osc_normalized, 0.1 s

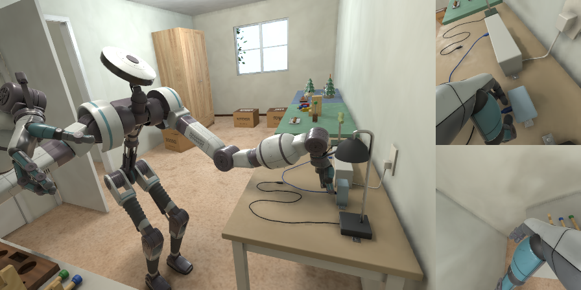R 552 -472 428, 75 46 -48, 27 -87 -41, 119, tips 21 -14 152, 30 130 154, 6 130 155. L 966 266 35, 32 -33 -89, 32 -85 42, 14, tips 24 -34 133, 26 -82 135, 9 -55 89. Base. Camera 1152 -624 609, -61 71 -35, 78 62 -11

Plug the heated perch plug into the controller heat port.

[0.000, 0.000, 0.000, 0.000, 0.000, 0.000, -1.00, 0.000, 0.000, 0.000, 0.000, 0.000, 0.000, 0.000, 0.000, 0.000, -0.016, 0.006, 0.025, 0.000, 0.000, 0.000, 0.76, 0.000, 0.000, 0.000, 0.000, 0.000, 0.000, 0.000, 0.000, 0.000, 0.000, 0.000, 0.000]
